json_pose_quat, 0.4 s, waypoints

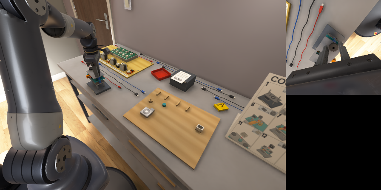R 457 277 126, 0 1 -100, -77 -64 0, 32. Base. Camera 99 -297 522, 60 44 -67, 59 -81 0
{"arm": {"position": [0.457, 0.277, 0.126], "rotation": [0.002, -0.906, 0.424, 0.003], "gripper": 0.032}, "base": [0.000, 0.000, 0.000]}

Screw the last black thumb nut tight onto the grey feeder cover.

{"arm": {"position": [0.457, 0.277, 0.125], "rotation": [0.003, -1.000, -0.008, 0.001]}}
